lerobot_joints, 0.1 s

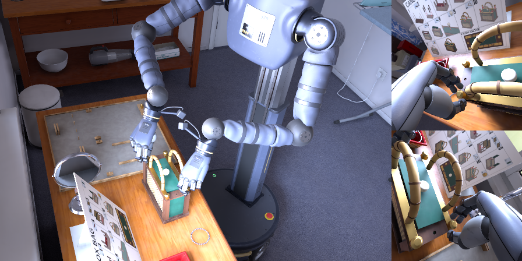R joints 51 31 -82 91 27 -53 53, 554 -76 148, 0 -1 -100, 94 35 0, 20, tips 14 29 125, 24 65 125, 6 64 125, -10 40 61, -22 40 56. L joints 20 15 -37 94 -4 -77 51, 549 125 148, 0 -1 -100, -97 -23 0, 19, tips 16 -30 124, 23 -64 125, 6 -64 125, -10 -40 61, -21 -40 55. Torso joints 899. Base. Camera 1247 684 1202, -58 -46 -67, -68 73 9
{"right_j1.pos": 51.2, "right_j2.pos": 31.2, "right_j3.pos": -82.0, "right_j4.pos": 90.7, "right_j5.pos": 26.9, "right_j6.pos": -52.6, "right_j7.pos": 53.3, "right_grip.pos": 21, "right_thumb_x.pos": 14.4, "right_thumb_y.pos": 29.3, "right_thumb_z.pos": 124.8, "right_index_x.pos": 23.8, "right_index_y.pos": 64.5, "right_index_z.pos": 125.4, "right_middle_x.pos": 6.5, "right_middle_y.pos": 64.3, "right_middle_z.pos": 125.2, "right_ring_x.pos": -10.0, "right_ring_y.pos": 40.4, "right_ring_z.pos": 61.5, "right_little_x.pos": -21.6, "right_little_y.pos": 40.0, "right_little_z.pos": 55.9, "left_j1.pos": 19.9, "left_j2.pos": 14.9, "left_j3.pos": -36.9, "left_j4.pos": 94.2, "left_j5.pos": -4.4, "left_j6.pos": -77.1, "left_j7.pos": 51.3, "left_grip.pos": 20, "left_thumb_x.pos": 15.7, "left_thumb_y.pos": -30.3, "left_thumb_z.pos": 123.8, "left_index_x.pos": 23.3, "left_index_y.pos": -64.2, "left_index_z.pos": 125.4, "left_middle_x.pos": 6.0, "left_middle_y.pos": -64.4, "left_middle_z.pos": 125.2, "left_ring_x.pos": -9.8, "left_ring_y.pos": -40.2, "left_ring_z.pos": 60.9, "left_little_x.pos": -21.1, "left_little_y.pos": -39.6, "left_little_z.pos": 55.5, "t1.pos": 899.0, "forward.pos": 0.0, "left.pos": 0.0, "turn_left.pos": 0.0}

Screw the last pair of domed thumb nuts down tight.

{"right_j1.pos": 51.3, "right_j2.pos": 31.2, "right_j3.pos": -82.1, "right_j4.pos": 90.5, "right_j5.pos": 27.6, "right_j6.pos": -51.7, "right_j7.pos": 52.3, "right_grip.pos": 21, "right_thumb_x.pos": 14.5, "right_thumb_y.pos": 29.0, "right_thumb_z.pos": 124.8, "right_index_x.pos": 23.9, "right_index_y.pos": 64.6, "right_index_z.pos": 125.8, "right_middle_x.pos": 6.4, "right_middle_y.pos": 64.2, "right_middle_z.pos": 125.2, "right_ring_x.pos": -10.0, "right_ring_y.pos": 40.4, "right_ring_z.pos": 65.5, "right_little_x.pos": -20.7, "right_little_y.pos": 39.1, "right_little_z.pos": 58.6, "left_j1.pos": 19.8, "left_j2.pos": 13.9, "left_j3.pos": -36.8, "left_j4.pos": 93.6, "left_j5.pos": -6.4, "left_j6.pos": -78.5, "left_j7.pos": 53.1, "left_grip.pos": 21, "left_thumb_x.pos": 14.9, "left_thumb_y.pos": -29.2, "left_thumb_z.pos": 123.8, "left_index_x.pos": 23.2, "left_index_y.pos": -64.4, "left_index_z.pos": 125.4, "left_middle_x.pos": 6.0, "left_middle_y.pos": -64.5, "left_middle_z.pos": 125.2, "left_ring_x.pos": -9.8, "left_ring_y.pos": -40.2, "left_ring_z.pos": 62.9, "left_little_x.pos": -21.1, "left_little_y.pos": -39.6, "left_little_z.pos": 58.5, "t1.pos": 899.0, "forward.pos": -0.1, "left.pos": 0.0, "turn_left.pos": 0.0}
